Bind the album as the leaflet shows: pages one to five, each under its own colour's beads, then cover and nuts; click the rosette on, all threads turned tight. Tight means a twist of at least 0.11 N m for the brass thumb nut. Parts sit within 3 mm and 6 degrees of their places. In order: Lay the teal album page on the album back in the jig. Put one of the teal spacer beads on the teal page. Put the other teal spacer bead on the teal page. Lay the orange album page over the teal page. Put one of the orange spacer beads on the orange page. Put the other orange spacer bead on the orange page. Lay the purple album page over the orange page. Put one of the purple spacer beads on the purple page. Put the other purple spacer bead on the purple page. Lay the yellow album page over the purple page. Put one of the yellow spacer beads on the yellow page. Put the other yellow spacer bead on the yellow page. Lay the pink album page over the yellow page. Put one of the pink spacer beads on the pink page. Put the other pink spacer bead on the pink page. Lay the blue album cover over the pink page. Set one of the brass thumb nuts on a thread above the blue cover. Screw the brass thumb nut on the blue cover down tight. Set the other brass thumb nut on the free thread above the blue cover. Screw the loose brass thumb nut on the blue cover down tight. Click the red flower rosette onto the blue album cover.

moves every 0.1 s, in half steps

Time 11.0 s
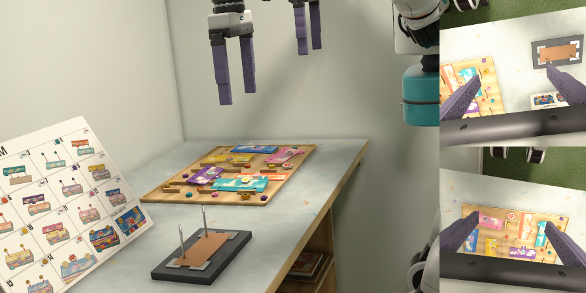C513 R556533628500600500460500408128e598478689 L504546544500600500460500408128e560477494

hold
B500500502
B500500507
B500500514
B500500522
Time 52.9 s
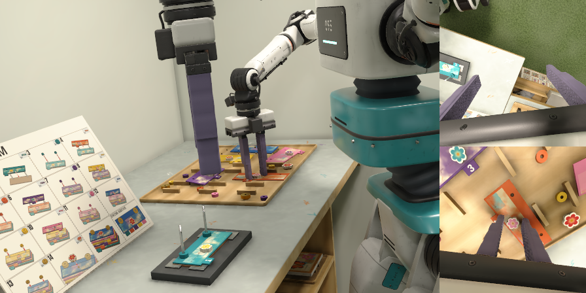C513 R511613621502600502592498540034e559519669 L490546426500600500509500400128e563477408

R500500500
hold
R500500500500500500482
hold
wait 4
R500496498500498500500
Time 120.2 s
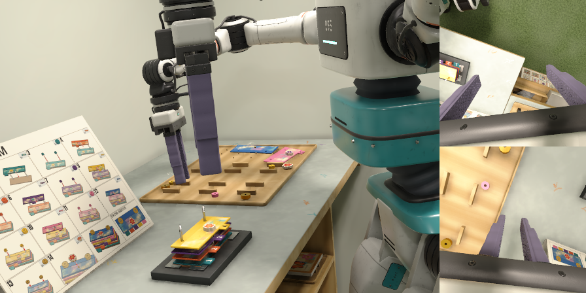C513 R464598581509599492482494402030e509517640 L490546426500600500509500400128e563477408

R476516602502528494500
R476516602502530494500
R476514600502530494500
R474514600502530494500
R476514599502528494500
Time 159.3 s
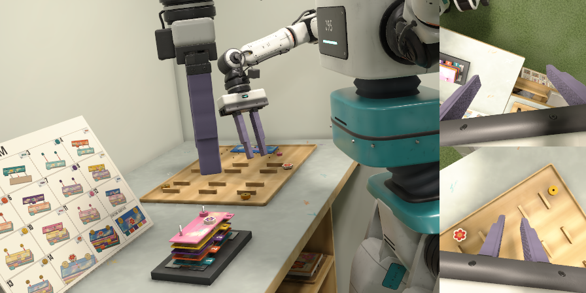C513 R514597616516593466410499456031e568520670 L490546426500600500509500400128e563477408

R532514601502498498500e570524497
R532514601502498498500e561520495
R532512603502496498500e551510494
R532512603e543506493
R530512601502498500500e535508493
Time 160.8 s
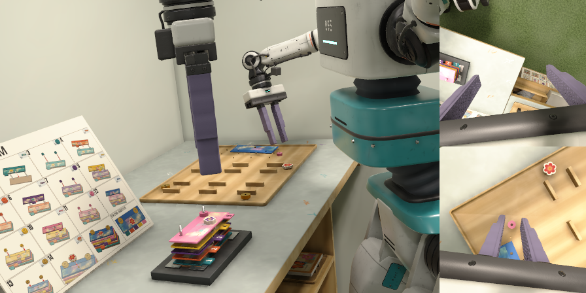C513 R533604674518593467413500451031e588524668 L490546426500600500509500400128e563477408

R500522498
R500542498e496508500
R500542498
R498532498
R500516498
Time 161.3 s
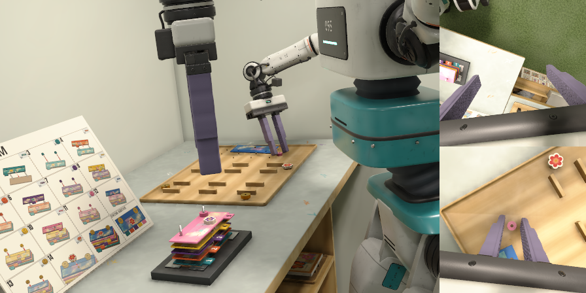C513 R533613673519593467413500451031e586525668 L490546426500600500509500400128e563477408

hold
R500500500
hold
R500500500500500500482
hold
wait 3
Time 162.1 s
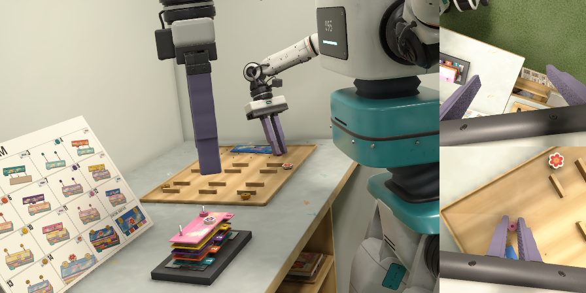C513 R533613673518593467413500451018e586525668 L490546426500600500509500400128e563477408

hold
R500496500
R497476492
R494456479
R484456451
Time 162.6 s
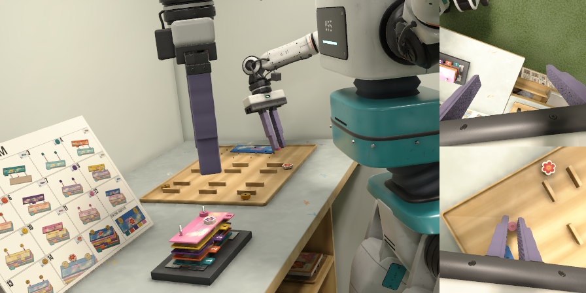C513 R532607670518593468413500451017e588525668 L490546426500600500509500400128e563477408

R474466422e506500498
R469478407e498506500
R465484403
R465488401
R467488401
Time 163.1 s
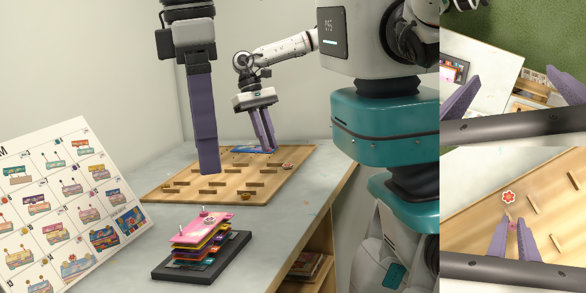C513 R523601644519593468413501451017e585524669 L490546426500600500509500400128e563477408

R467488401
R465488403e451494506
R465488403e443492506
R465488403e436486503
R467488401
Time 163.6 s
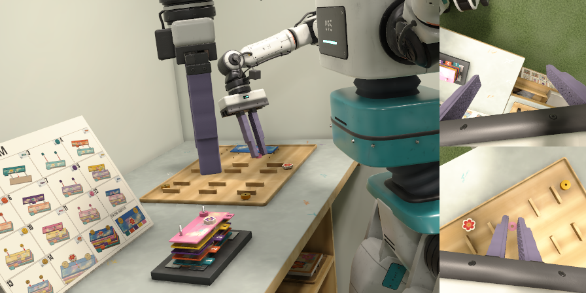C513 R514598617519593468413501451017e570521670 L490546426500600500509500400128e563477408

R465488401
R465488403
R465488403
R465488403
R465488403
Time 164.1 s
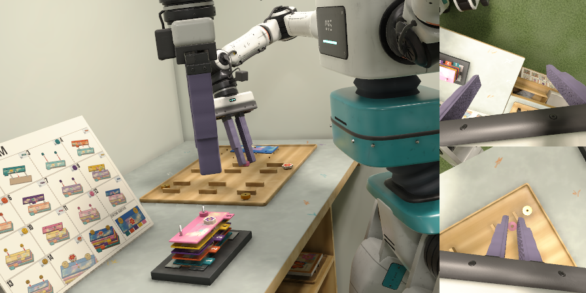C513 R505595590519593468413501451017e544514666 L490546426500600500509500400128e563477408

R465488403e405474455
R465488403e408474447
R463488403e412478439
R465488403
R465486403
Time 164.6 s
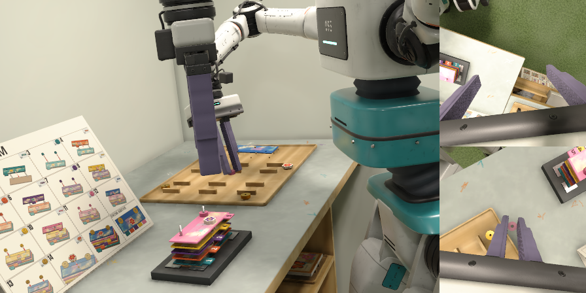C513 R495591563519593468413501451017e519508650 L490546426500600500509500400128e563477408

R465488403
R465488403
R465488403e444490418
R467488403e450490414
R467488403e458494415
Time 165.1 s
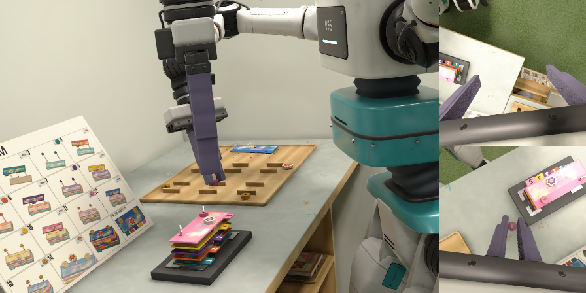C513 R486588536519593468413501451017e502506627 L490546426500600500509500400128e563477408

R465488403
R465488403
R465488403
R467490403
R465490403
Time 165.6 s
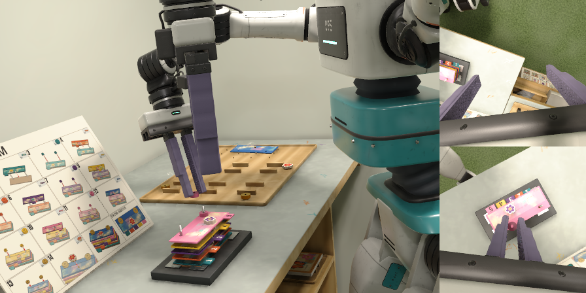C513 R477585509519593468413501451017e494508601 L490546426500600500509500400128e563477408

R467494405
R472508418
R477520436
R485526465
R493526489
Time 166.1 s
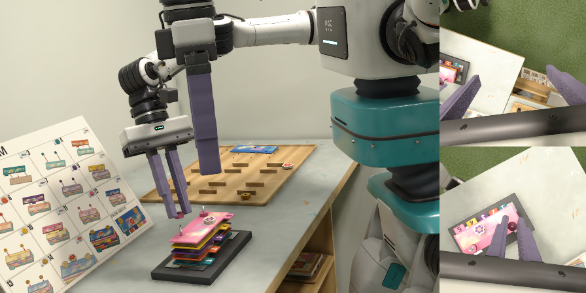C513 R471589492519593467413501451017e494513579 L490546426500600500509500400128e563477408

R498516500
hold
hold
R500506502
R498510502
R500514502
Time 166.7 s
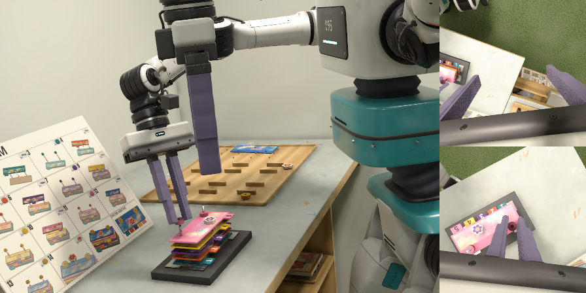C513 R471591492518593467413500451017e494515579 L490546426500600500509500400128e563477408

R500516500
R500518500
R500520500
R500518500
R500514500
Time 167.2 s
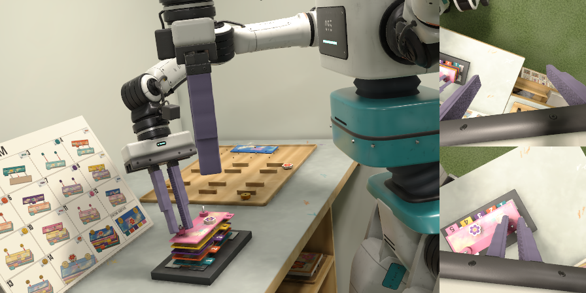C513 R471596492519593467413500451017e494518578 L490546426500600500509500400128e563477408

R500508500
hold
hold
R500500500500500500540
R500500500500500500540
R500500500500500500540
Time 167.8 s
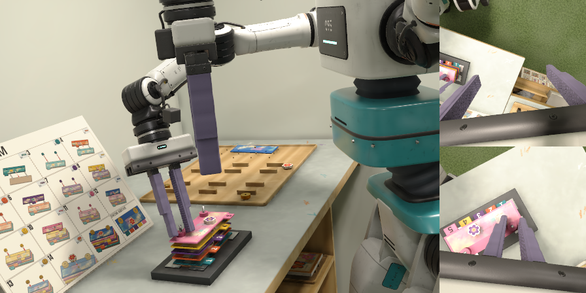C513 R471597492518593467413500451034e494519578 L490546426500600500509500400128e563477408

R500500500500500500540
R500500500500500500522
hold
hold
hold
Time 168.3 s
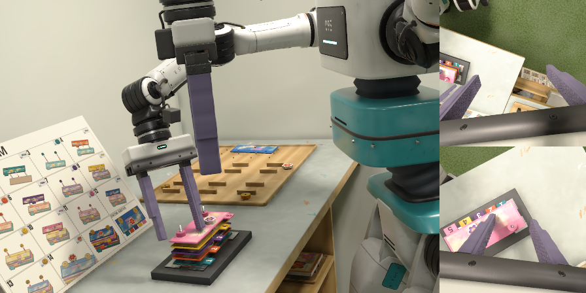C513 R471597492518593467413500451067e494519578 L490546426500600500509500400128e563477408

R500496500
R500470502e500476502 Le500500500
R501446508
R509450543502496502500
R518468582504492504500
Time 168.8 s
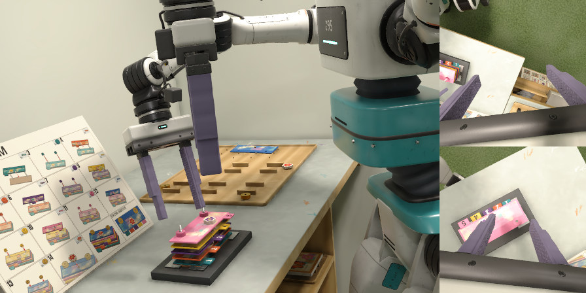C513 R472588498518593468414499450067e494512583 L490546426500600500509500400128e563477408

R520488604506492504500
R522504608506492502500
R524510608506492502500
R524512610506492502500e517482590
R524510610508490503500
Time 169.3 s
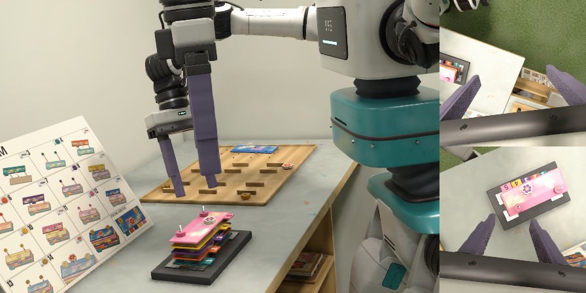C513 R478589528516595474418498443067e496506610 L490546426500600500509500400128e563477408

R524510610508490503500
R522512610506492502500
R524512608506492502500
R524510608508490503500e542494575
R522510608508490503500e547494572
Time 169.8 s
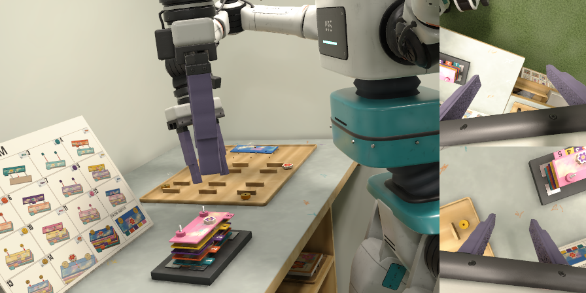C513 R484592558514597481423498436067e506504633 L490546426500600500509500400128e563477408

R522510608508492503500e553500572
R524510608508492503500e557506569
R522510608506492502500e563510567
R522510608506492502500e569510563
R522510608508492503500
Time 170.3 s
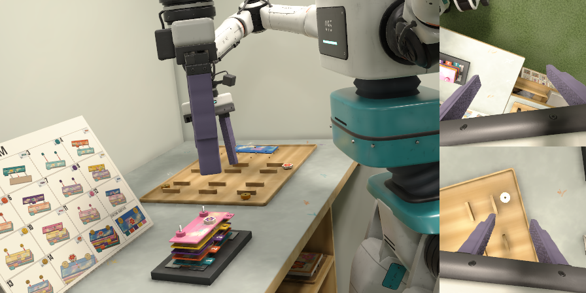C513 R491594588512598486428499431067e523506653 L490546426500600500509500400128e563477408

R522510606508490503500
R522510608508490503500
R524510608508492503500
R522510606508492503500
R522510608508492503500
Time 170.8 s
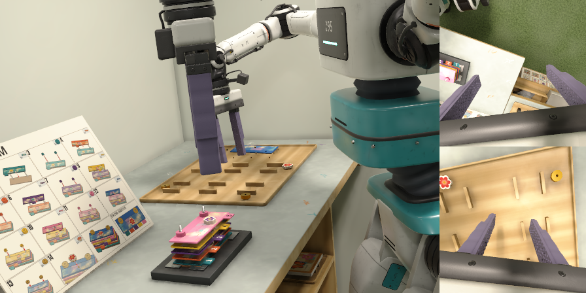C513 R497597617510599493434501425067e546513666 L490546426500600500509500400128e563477408

R522510610508492503500
R522510608508492501500
R522510608508492501500
R520510608508492503500
R522510608508492503500
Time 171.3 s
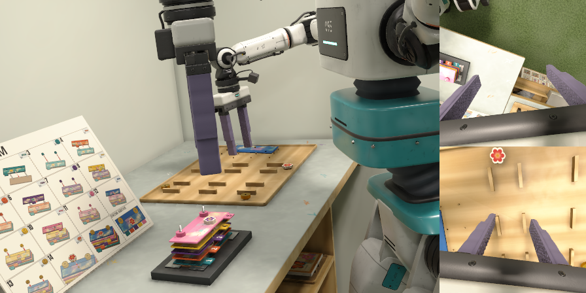C513 R503600648508600500440504420067e567521670 L490546426500600500509500400128e563477408

R522508608508490503500
R522508608508490501500
R522510608508492501500
R520510608508492503500e528510496
R522510608508492503500e524514496
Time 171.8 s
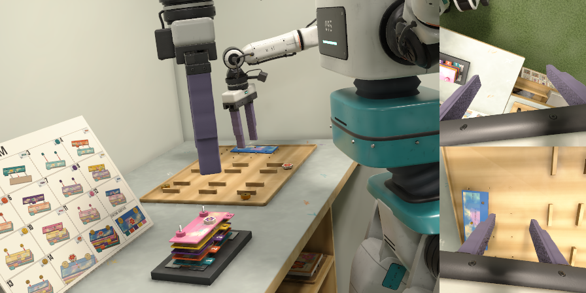C513 R509602677506600506447508416067e579524670 L490546426500600500509500400128e563477408

R521510600508492503500e516508497
R519508592508492501500e508504499
R514506573506494500500
R510504553504496500500
R504502528
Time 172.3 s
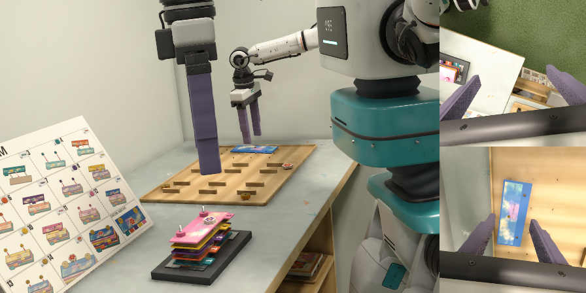C513 R514604698505599510451511413067e581525669 L490546426500600500509500400128e563477408

hold
hold
hold
R500500500500500500504
hold
R500504500
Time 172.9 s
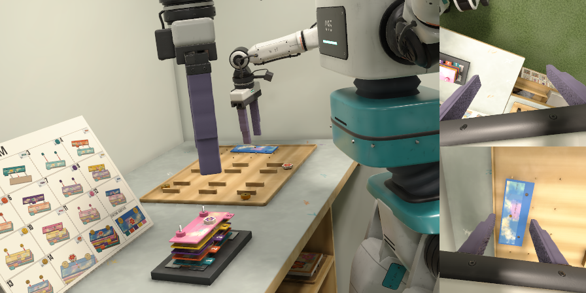C513 R514604698505599511452512413067e581525669 L490546426500600500509500400128e563477408

R502520500
R502538500
R500540500
R500532498
R500518498
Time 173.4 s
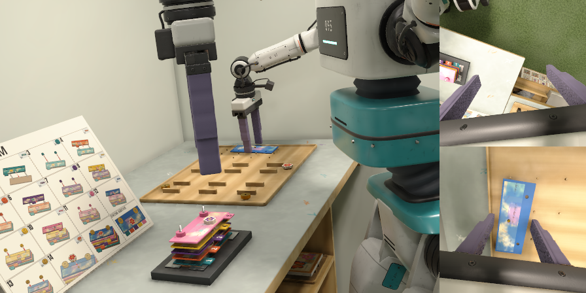C513 R514612698505599511452512413071e579524670 L490546426500600500509500400128e563477408

hold
hold
hold
R500502502500500502482
hold
R500502502500500500500
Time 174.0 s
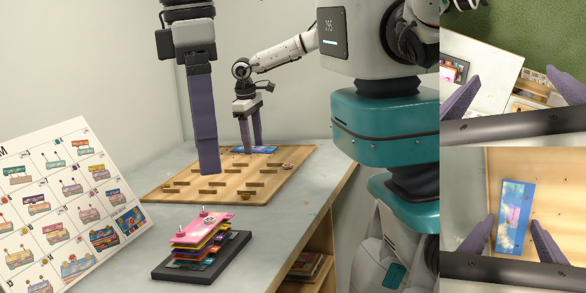C513 R514613698504599510452511413061e580524669 L490546426500600500509500400128e563477408

hold
R500500500
hold
R500488496500502500500e506508498
R497464488500506500500e512512497
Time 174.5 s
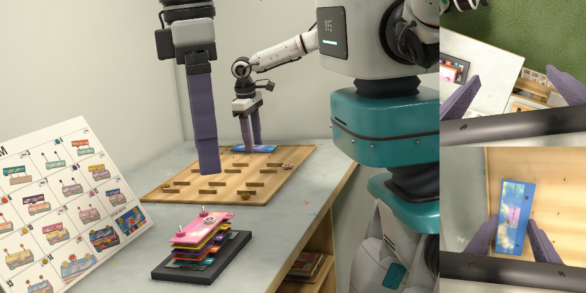C513 R514611697504599510450511414058e580525669 L490546426500600500509500400128e563477408

R493452461500510502500e516506497
R487460429500516502500e510500499
R483472406498520500500e500500500
R482482396498522502500e492498501
R482488394498522502500e484494503
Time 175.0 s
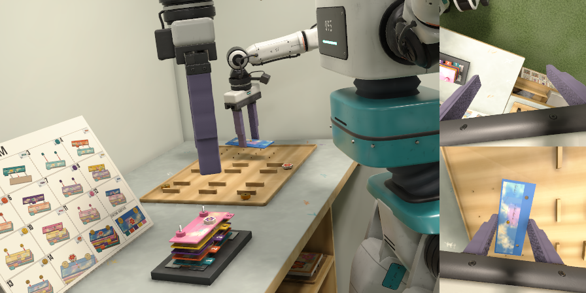C513 R510602675504599510436510424058e582525669 L490546426500600500509500400128e563477408

R482490394498522502500e476492504
R480490394496522502500e468494504
R482490394496522502500
R480488396498524504500
R482490396498524502500
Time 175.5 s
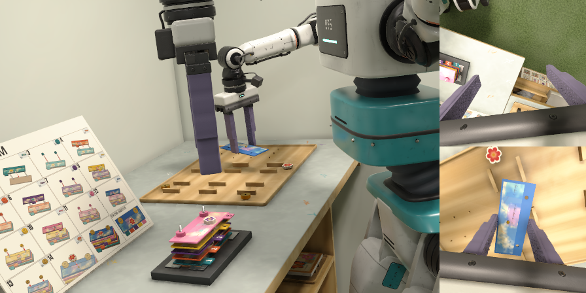C513 R504599646503600508421508439058e572522670 L490546426500600500509500400128e563477408

R482490396498522502500
R482490394498522502500
R480490394498522504500
R480488396496524504500
R482488396496524502500
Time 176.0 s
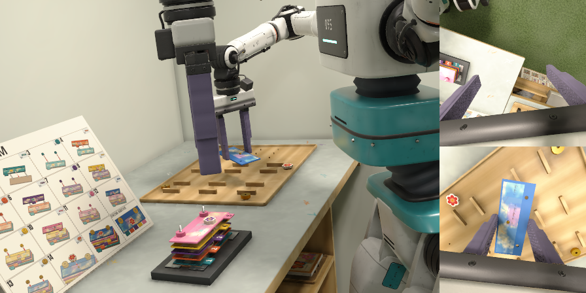C513 R499596617503600506410505457058e550515668 L490546426500600500509500400128e563477408

R482488396498522502500
R480490396498522502500e403468453
R480490394496524502500e406466443
R480486396498524502500
R482488396498522502500
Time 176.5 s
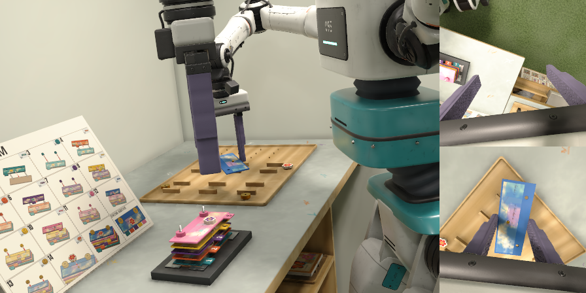C513 R494593588503600505403504477058e523506653 L490546426500600500509500400128e563477408

R482490396498522502500
R480488396496522504500
R480488396496522504500
R480488396498522502500e443486409
R480490396498522502500e451486410
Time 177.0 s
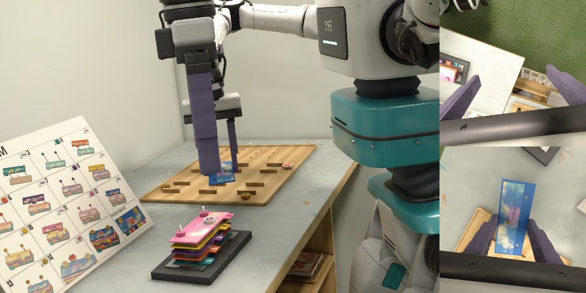C513 R489590559502600503400502498058e504503631 L490546426500600500509500400128e563477408

R482490396498522502500e459492409
R482490396498522502500e467496411
R480488396498522502500e473498408
R480488396496522502500e481498410
R480488396496522502500e487502409
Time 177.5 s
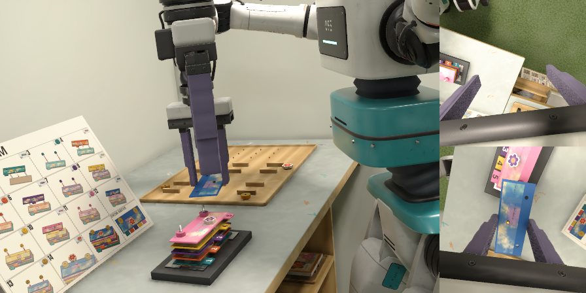C513 R483587531502600501402501520058e495501604 L490546426500600500509500400128e563477408

R482490396498522502500
R482492396498522502500
R481500404498520504500
R484512419498518504500
R488524445498514502500
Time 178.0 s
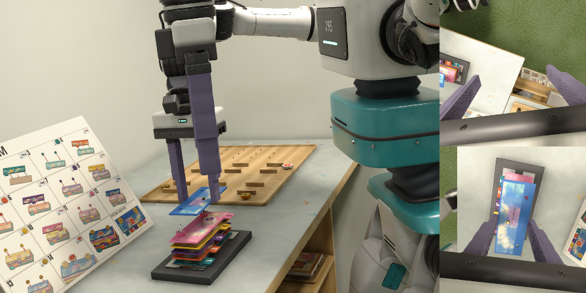C513 R479588505501600500408501538058e495505578 L490546426500600500509500400128e563477408

R494528477
R496522496498502502500
R498510502
hold
hold
hold
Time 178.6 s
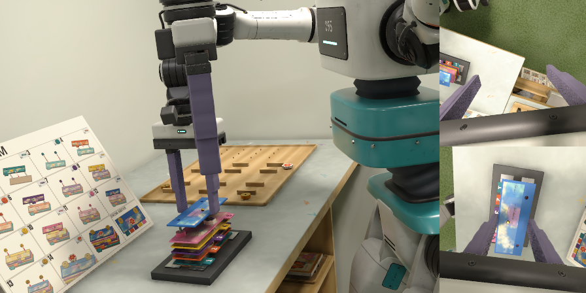C513 R479591504500600499408500540058e495508575 L490546426500600500509500400128e563477408

R500506500500500500490
R500510500
R500514500
R500516500
R500516500
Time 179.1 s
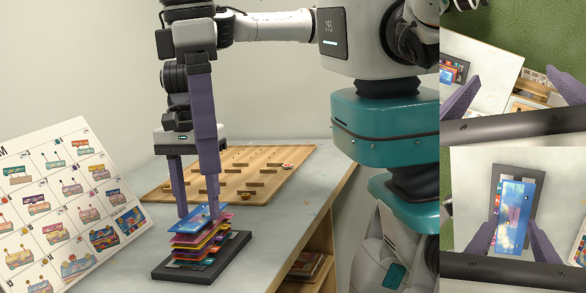C513 R479595504500600499408500540057e495509575 L490546426500600500509500400128e563477408

R500518500
R500518500
R500516500
R500516500
R500514500
R500508500
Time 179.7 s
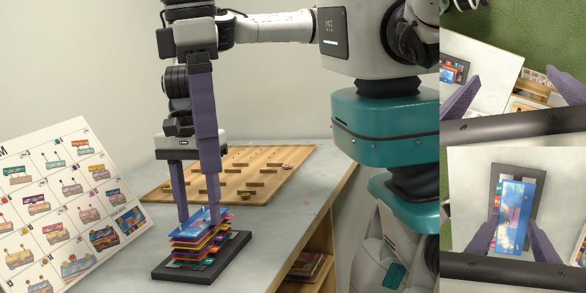C513 R479597504500600500408500540057e495511575 L491546426500600500509500400128e563477408

R500502500
R500500500
hold
hold
R500500500502500500510
R500500500502500500506
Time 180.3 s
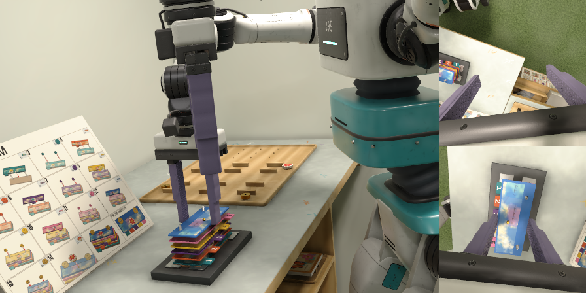C513 R479596504500600500408500540057e495510574 L490546426500600500509500400128e563477408

hold
hold
hold
hold
hold
hold
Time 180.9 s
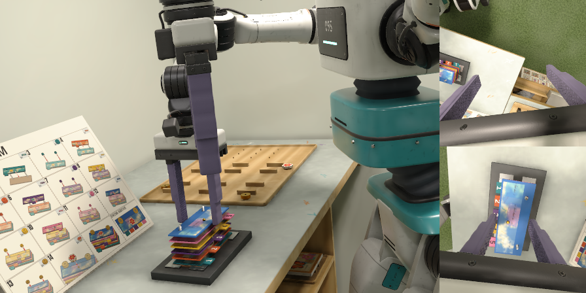C513 R479596504500600500408500540063e495510574 L490546426500600500509500400128e563477408

R500486502
R502462506
R508458529
R519478564
R527498588
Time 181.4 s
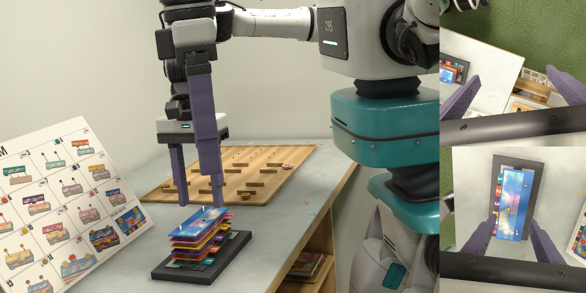C513 R481590511499600500408499540063e494505582 L490546426500600500509500400128e563477408

R529514594
R529520594500500498500e503488592
R529522594
R529524596
R529524596
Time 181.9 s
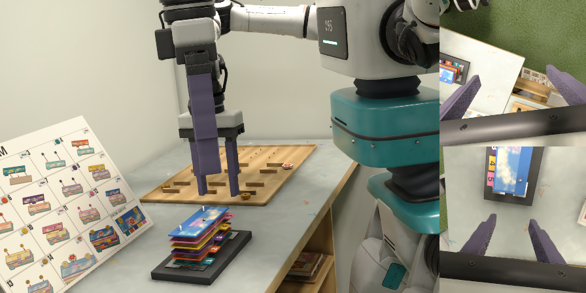C513 R489595537500600499408500540063e496503608 L490546426500600500509500400128e563477408

R529522594
R529522594
R529522594
R529522594e542504581
R529522590e546504578
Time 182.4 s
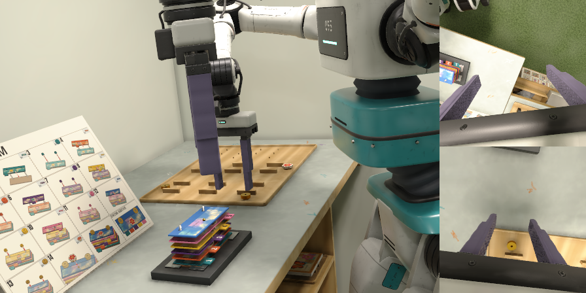C513 R497601563500600499408500540063e505505633 L490546426500600500509500400128e563477408

R526520584e551510574
R521518572e547510562
R516514553
R510508533
R505504514
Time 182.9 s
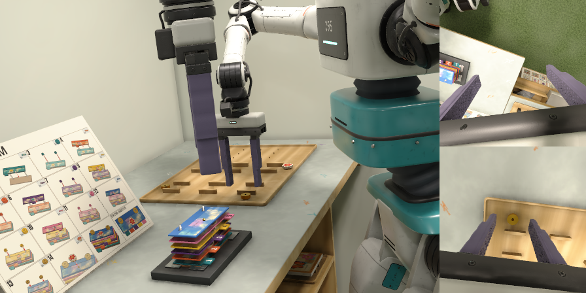C513 R502605580500600499408500540063e517507648 L490546426500600500509500400128e563477408

hold
hold
R500520500
R500540500e492530497
R500540500e496536502
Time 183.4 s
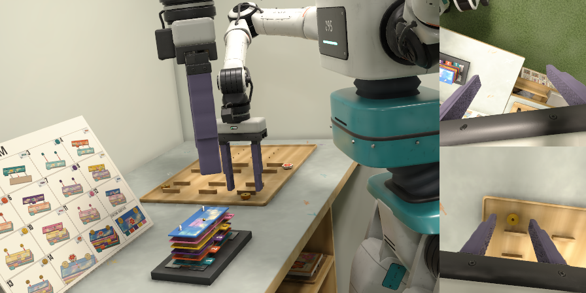C513 R502610581500600500408500540063e516510647 L490546426500600500509500400128e563477408

R500530500
R500518500
hold
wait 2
R500500500500500500460
R500500500500500500460
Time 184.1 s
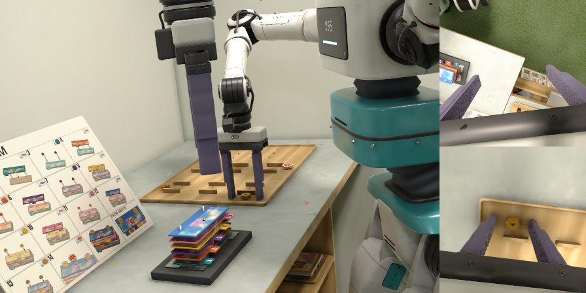C513 R502614581500600500408500540063e515514647 L490546426500600500509500400128e563477408

R500500500500500500460
hold
R500500500500500500471
hold
hold
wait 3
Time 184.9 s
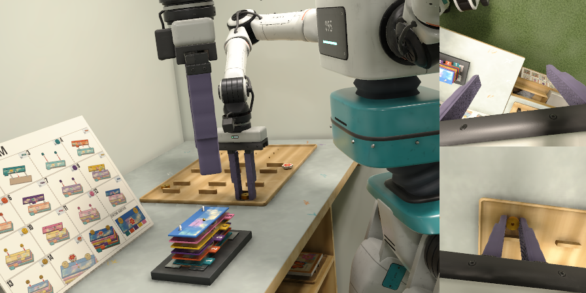C513 R502614581500600500408500540024e515514647 L490546426500600500509500400128e563477408

R498484496
R495460488
R489446465
R479446436
R468454415
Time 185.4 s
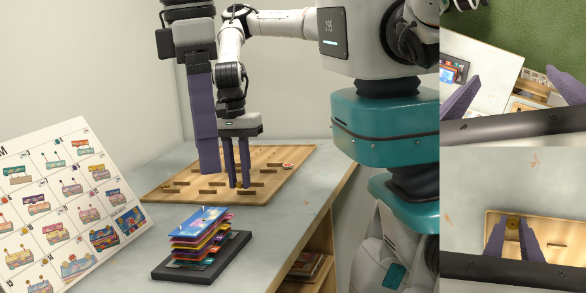C513 R498602570500600500408500540024e511509642 L490546426500600500509500400128e563477408

R465462403
R465466401e451478412
R467466401
R465466401
R465468403
